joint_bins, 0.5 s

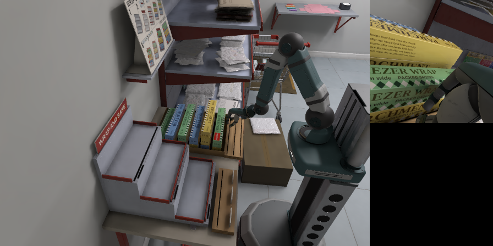R joints 31 30 145 -45 22, 443 -196 923, 32 7 -94, 65 -74 17, 4, tips 15 31 124, 17 55 123, 6 44 75. Torso joints 689. Base. Camera 472 986 1845, 15 -77 -62, -98 -19 -1

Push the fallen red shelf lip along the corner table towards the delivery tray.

118 62 119 214 154 20 128 128 128 128 133 129 128 128 128 128 128 128 128
